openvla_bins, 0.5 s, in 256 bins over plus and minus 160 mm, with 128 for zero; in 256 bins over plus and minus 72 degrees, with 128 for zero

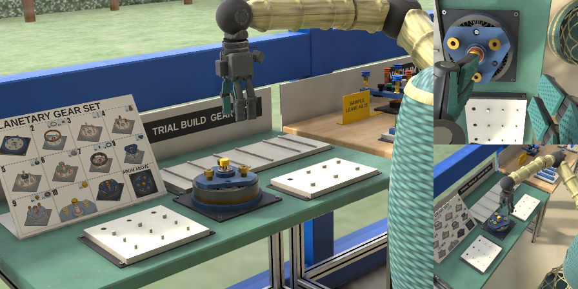R 54 -82 1547, 6 96 28, 38 24 -89, 70. Camera 615, -6 -96 -28

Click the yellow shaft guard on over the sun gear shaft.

done
